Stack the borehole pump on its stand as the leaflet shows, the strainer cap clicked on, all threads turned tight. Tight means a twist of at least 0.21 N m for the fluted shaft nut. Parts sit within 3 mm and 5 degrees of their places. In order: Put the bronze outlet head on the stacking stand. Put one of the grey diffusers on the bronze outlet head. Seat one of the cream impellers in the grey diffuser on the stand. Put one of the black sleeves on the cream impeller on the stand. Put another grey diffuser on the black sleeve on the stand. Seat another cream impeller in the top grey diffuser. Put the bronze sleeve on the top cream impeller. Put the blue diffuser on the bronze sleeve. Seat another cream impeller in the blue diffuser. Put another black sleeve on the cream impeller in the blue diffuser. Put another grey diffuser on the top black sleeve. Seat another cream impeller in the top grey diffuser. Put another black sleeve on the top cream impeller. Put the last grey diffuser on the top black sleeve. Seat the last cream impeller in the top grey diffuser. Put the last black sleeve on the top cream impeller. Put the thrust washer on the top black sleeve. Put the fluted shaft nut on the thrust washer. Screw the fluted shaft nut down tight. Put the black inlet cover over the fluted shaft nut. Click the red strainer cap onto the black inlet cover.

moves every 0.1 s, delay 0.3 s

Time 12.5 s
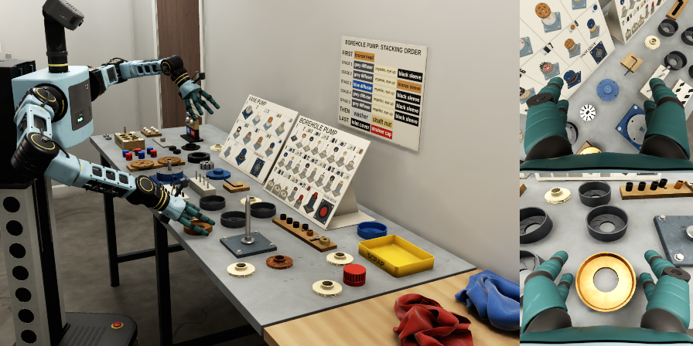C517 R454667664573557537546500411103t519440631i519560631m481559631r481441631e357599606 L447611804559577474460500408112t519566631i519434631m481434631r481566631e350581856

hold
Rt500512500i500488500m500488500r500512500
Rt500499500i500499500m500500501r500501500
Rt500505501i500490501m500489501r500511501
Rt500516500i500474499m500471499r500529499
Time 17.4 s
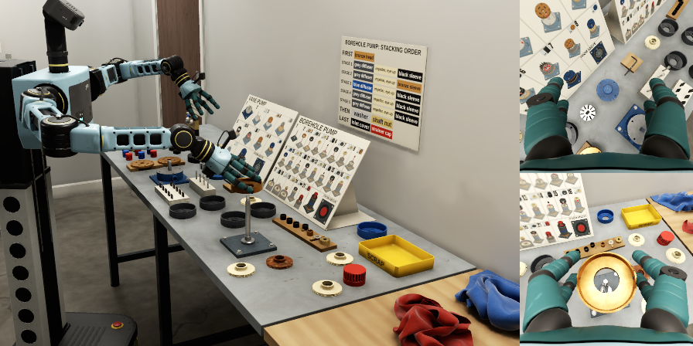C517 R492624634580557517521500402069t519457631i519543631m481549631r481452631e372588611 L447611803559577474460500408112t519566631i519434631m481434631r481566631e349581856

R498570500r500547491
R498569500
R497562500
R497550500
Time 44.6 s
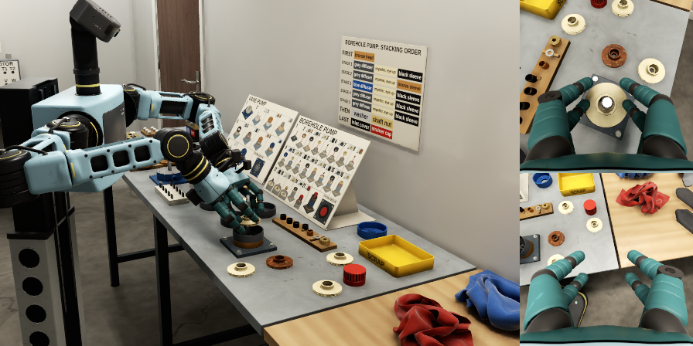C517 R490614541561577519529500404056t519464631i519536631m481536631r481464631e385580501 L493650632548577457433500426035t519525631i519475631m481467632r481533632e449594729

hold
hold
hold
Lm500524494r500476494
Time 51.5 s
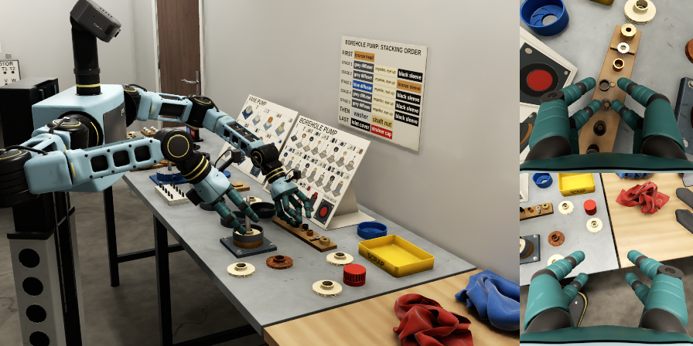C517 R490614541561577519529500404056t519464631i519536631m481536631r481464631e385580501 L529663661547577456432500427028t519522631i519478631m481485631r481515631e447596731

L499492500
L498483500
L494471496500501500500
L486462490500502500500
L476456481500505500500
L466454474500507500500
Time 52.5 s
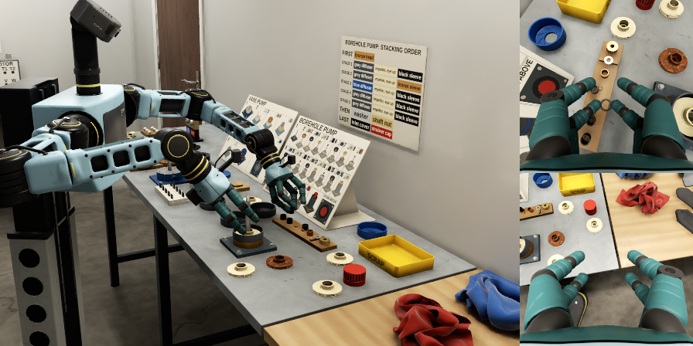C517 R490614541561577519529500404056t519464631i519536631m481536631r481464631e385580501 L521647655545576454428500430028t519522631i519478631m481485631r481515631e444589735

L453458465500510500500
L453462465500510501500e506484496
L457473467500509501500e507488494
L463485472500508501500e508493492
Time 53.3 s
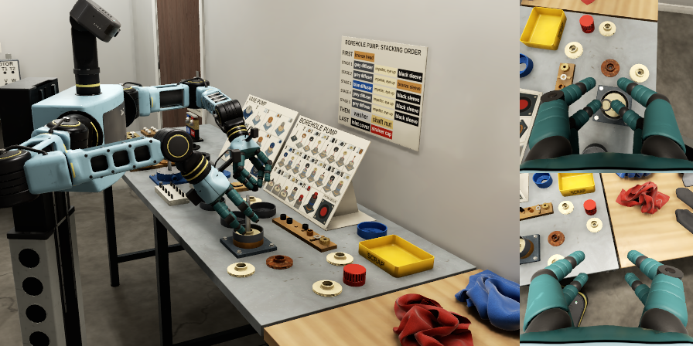C517 R490614541561577519529500404056t519464631i519536631m481536631r481464631e385580501 L494625633535577446416500446028t519522631i519478631m481485631r481515631e446581734

hold
hold
L499507500
L499514499
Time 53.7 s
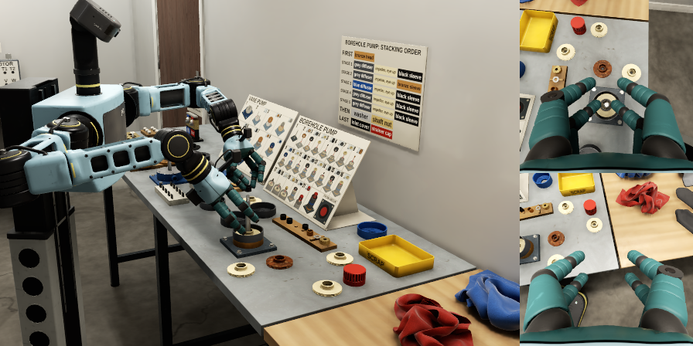C517 R490614541561577519529500404056t519464631i519536631m481536631r481464631e385580501 L492625632534576445415500447028t519522631i519478631m481485631r481515631e446581734

L499520500
L499521500
L499521501
L499523501
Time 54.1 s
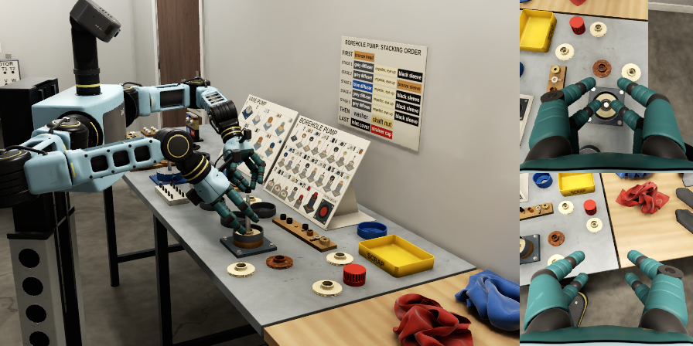C517 R490614541561577519529500404056t519464631i519536631m481536631r481464631e385580501 L492627631534576445415500447028t519522631i519478631m481485631r481515631e446583733

L499532501
L499542500
L499548501
L499549501
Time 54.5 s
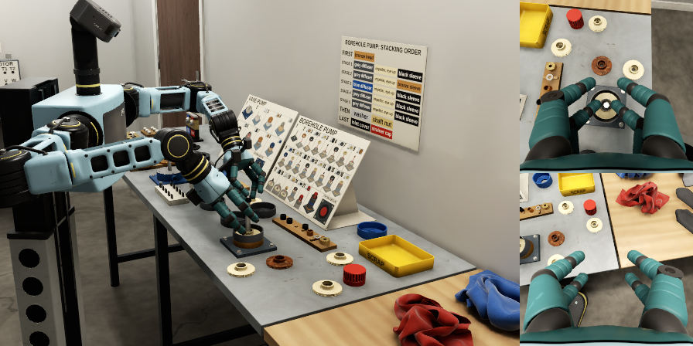C517 R490614541561577519529500404056t519464631i519536631m481536631r481464631e385580501 L492635631534576445415500447028t519522631i519478631m481485631r481515631e447586733

L499540501
L498529501e502509495
L498517501e502504496
Le501502498
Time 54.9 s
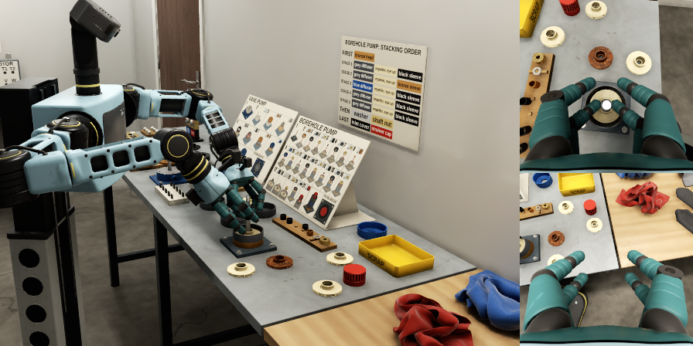C517 R490614541561577519529500404056t519464631i519536631m481536631r481464631e385580501 L492649631534576445415500447028t519522631i519478631m481485631r481515631e447593732

hold
L499500501
hold
hold
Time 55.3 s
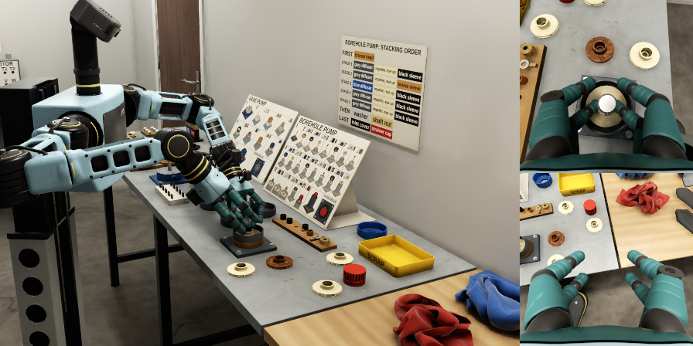C517 R490614541561577519529500404056t519464631i519536631m481536631r481464631e385580501 L492655631534576445415500447028t519522631i519478631m481485631r481515631e447594731

hold
Lm500494500r500505500
Lm500491500r500509500
Lm500491499r500508499
Lm500493499r500509499
Lm500498500r500503500
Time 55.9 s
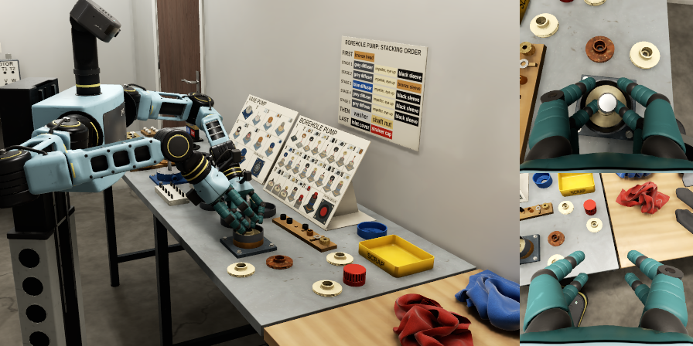C517 R490614541561577519529500404056t519464631i519536631m481536631r481464631e385580501 L492655631534576445415500447028t519522631i519478631m481483631r481516631e447594731

Lm500501501r500500501
hold
hold
Lm500501500
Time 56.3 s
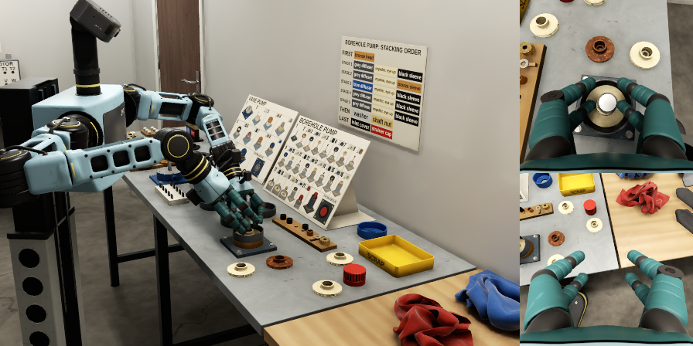C517 R490614541561577519529500404056t519464631i519536631m481536631r481464631e385580501 L492655631534576445415500447028t519522631i519478631m481477631r481523631e447594731

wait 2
L499487501t500512500i500488500m500489500r500511500
L499473501t500524500i500476500m500477500r500523500
L499455501t500534500i500466500m500467500r500534500
L500443503
L500435506500499500500m500483499
L501434513
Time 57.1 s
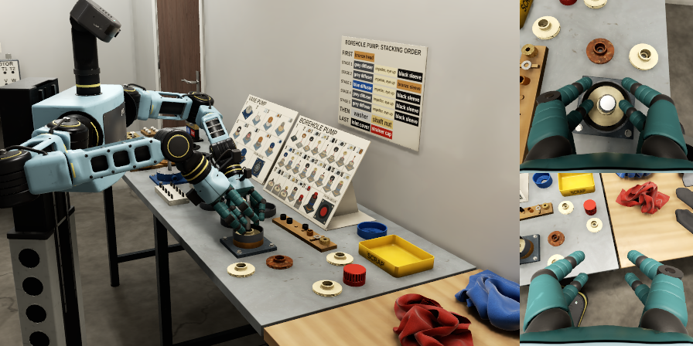C517 R490614541561577519529500404056t519464631i519536631m481536631r481464631e385580501 L492650632534576445415500447058t519538632i519464632m481464632r481536632e447591732

L503443526500497500500
L506458541500495500500
L509482553500494500500i500499500e468492529
L510505560500493500500e463499529
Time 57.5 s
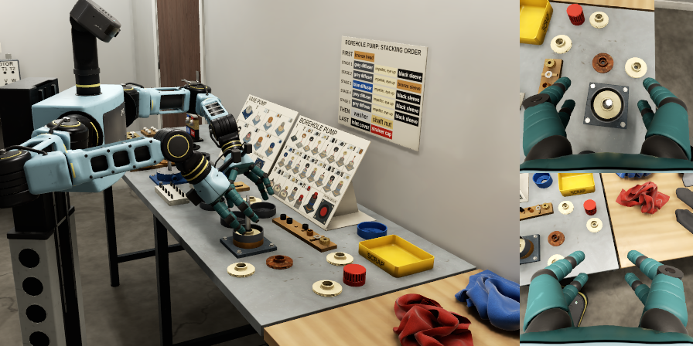C517 R490614541561577519529500404056t519464631i519536631m481536631r481464631e385580501 L493631634535576446416500446099t519558631i519443631m481443631r481557632e444583736

L511524562500493500500
L511534561500493500500
L510539560501493500500
L510541559501493500500
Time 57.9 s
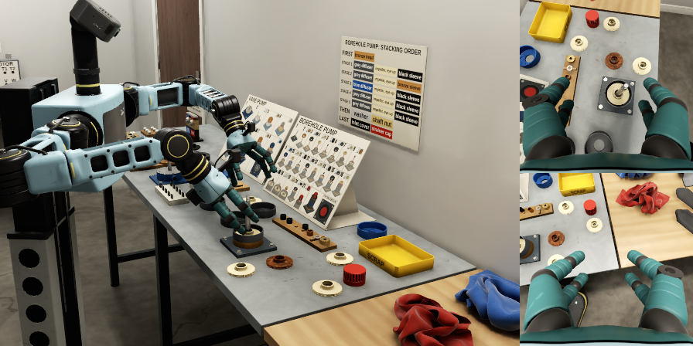C517 R489614541561577519529500404056t519464631i519536631m481536631r481464631e385580501 L496625650538576448419500441100t519558631i519442631m481442631r481558631e433582745

L509542559501493500500
L509542559500492500500
L510541558500492500500
L509540556501493500500
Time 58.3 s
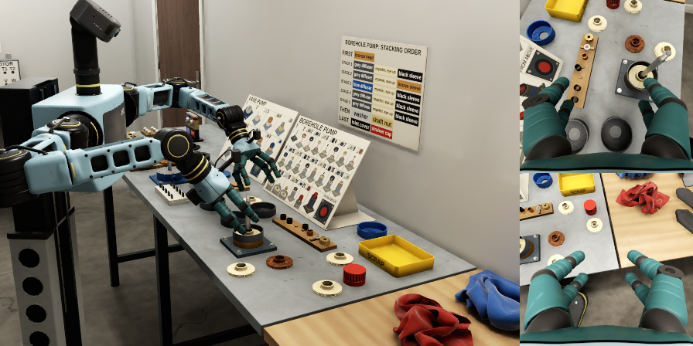C517 R490614541561577519529500404056t519464631i519536631m481536631r481464631e385580501 L500638669542576451424500435100t519558631i519442631m481442631r481558631e422585751

L508535550501494500500
L506528541501495500500
L504518527
hold
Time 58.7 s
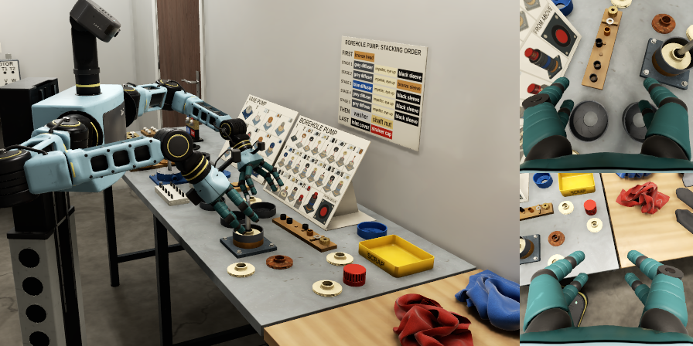C517 R490614541561577519529500404056t519464631i519536631m481536631r481464631e385580501 L503652688545576454430499429100t519558631i519442631m481442631r481558631e417587753

L500503506
hold
hold
hold
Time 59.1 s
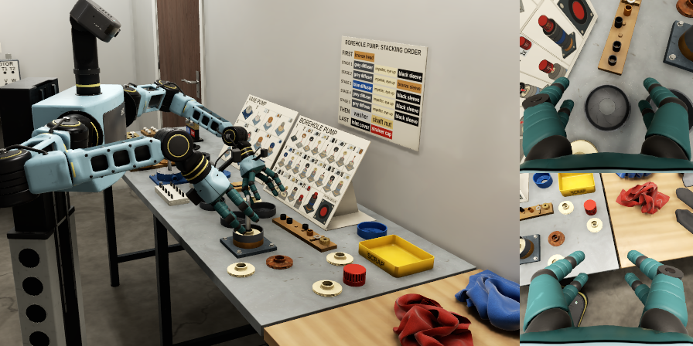C517 R490614541561577519529500404056t519464631i519536631m481536631r481464631e385580501 L505657695547577456432500427100t519558631i519442631m481442631r481558631e415587753

L497507499
L496514497
L496519497
L497519498
L498516500
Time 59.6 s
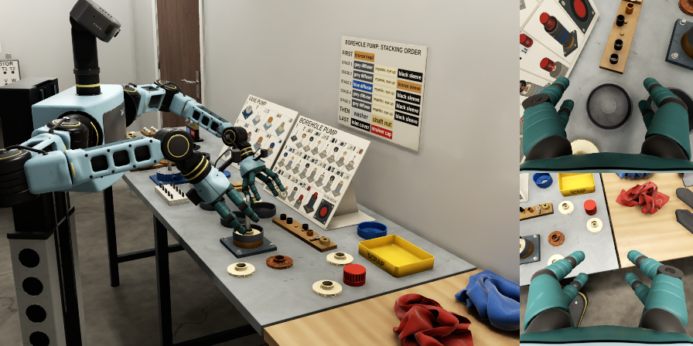C517 R490614541561577519529500404056t519464631i519536631m481536631r481464631e385580501 L504658695547577456432500427100t519558631i519442631m481442631r481558631e416588753

L498513500
hold
L499504500
hold
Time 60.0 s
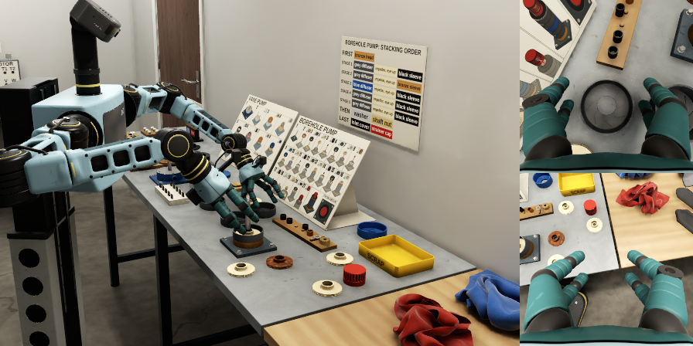C517 R490614541561577519529500404056t519464631i519536631m481536631r481464631e385580501 L504664695547577456432500427100t519558631i519442631m481442631r481558631e417589752

hold
hold
Lm500506500r500495500
Lm500517503r500484503
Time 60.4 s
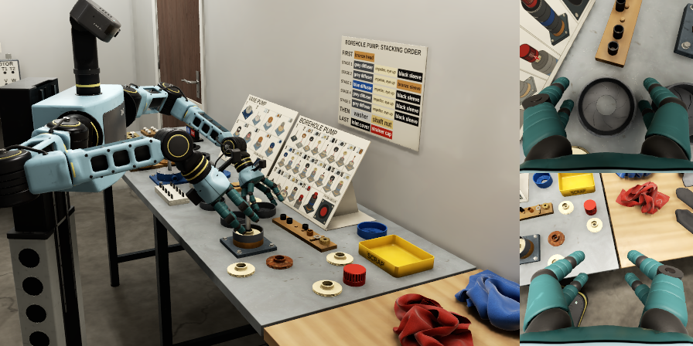C517 R490614541561577519529500404056t519464631i519536631m481536631r481464631e385580501 L503665695547577456432500427100t519558631i519442631m481442631r481558631e417589752

Lm500518503r500482503
Lm500517502r500482502
Lm500518501r500482501
hold
hold
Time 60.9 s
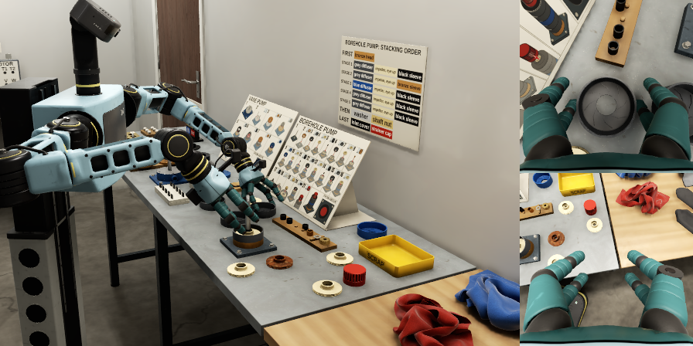C517 R490614541561577519529500404056t519464631i519536631m481536631r481464631e385580501 L503665695547577456432500427100t519558631i519442631m481451633r481550633e417589752

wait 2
L499492500
L499484499
L499472494
L497464486500501499500
L495458473500503499500
L492457460500505500500
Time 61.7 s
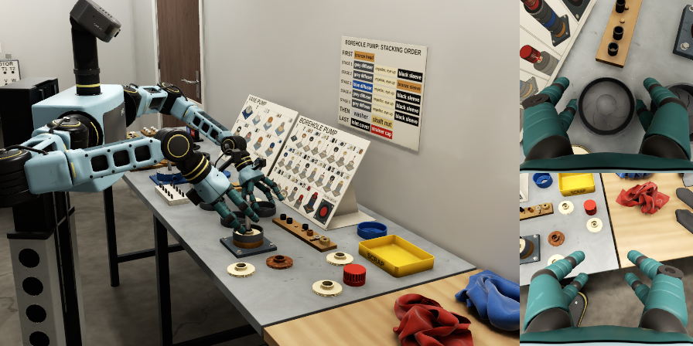C517 R490614541561577519529500404056t519464631i519536631m481536631r481464631e385580501 L503663695547577456432500427100t519558631i519442631m481451633r481550633e416588753

L491456452500506500500e513492497
L490457448500507500500
L490457446500507500500
L489458445500507500500
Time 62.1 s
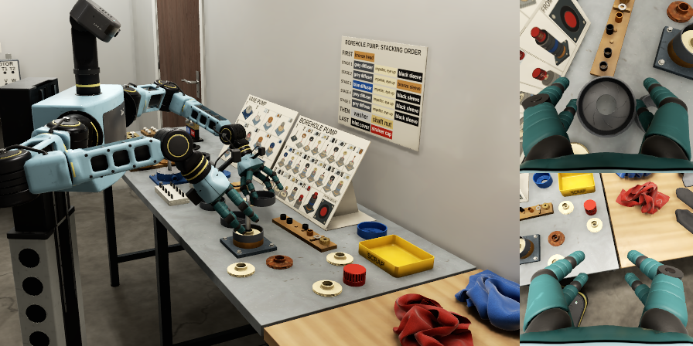C517 R490614541561577519529500404056t519464631i519536631m481536631r481464631e385580501 L502648684545577454429500430100t519558631i519442631m481451633r481550633e417586753

L489459445499507500500
L489460444499507500500
L489462444499507500500
Re502500500 L488464442500507500500e537488477
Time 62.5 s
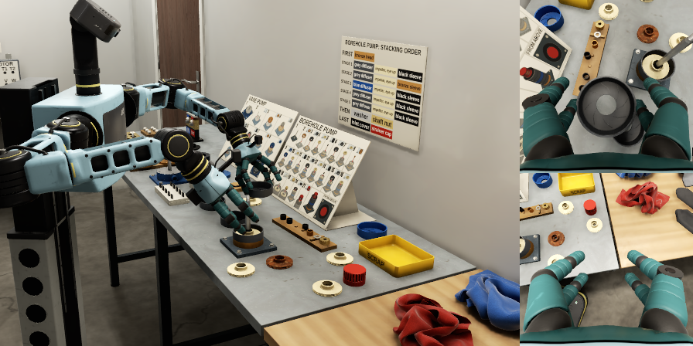C517 R490614541561577519529500404056t519464631i519536631m481536631r481464631e385580501 L499637669542577452425500434100t519558631i519442631m481451633r481550633e425584750

L488473441500507500500
L488483441500507500500
L489495447499507500500
L491502456499506499500
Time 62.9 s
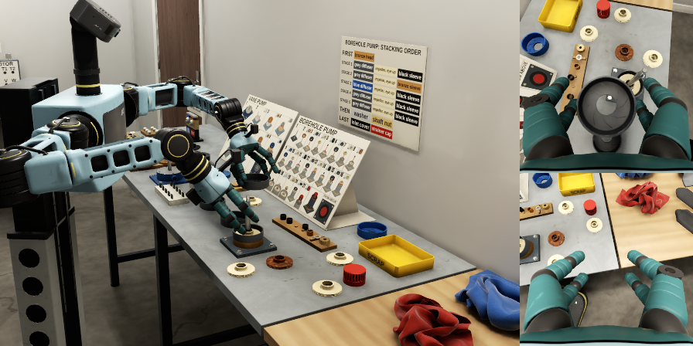C517 R490614541561577519529500404056t519464631i519536631m481536631r481464631e385580501 L496625650538577449420500440100t519558631i519442631m481451633r481550633e436581743

L493505472
hold
L497501495
hold
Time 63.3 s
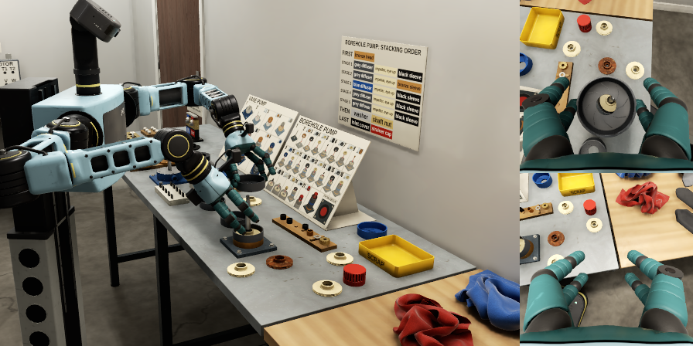C517 R490614541561577519529500404056t519464631i519536631m481536631r481464631e385580501 L493623633535577446416500446100t519558631i519442631m481451633r481550633e446581734

hold
hold
L499513501
L499528502
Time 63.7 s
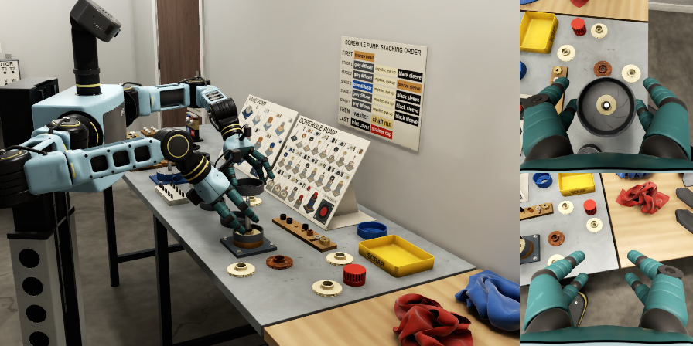C517 R490614541561577519529500404056t519464631i519536631m481536631r481464631e385580501 L492624631535576446415500447100t519558631i519442631m481451633r481550633e447581733

L499547502
L499559502e501522497
L498561502
L498556502
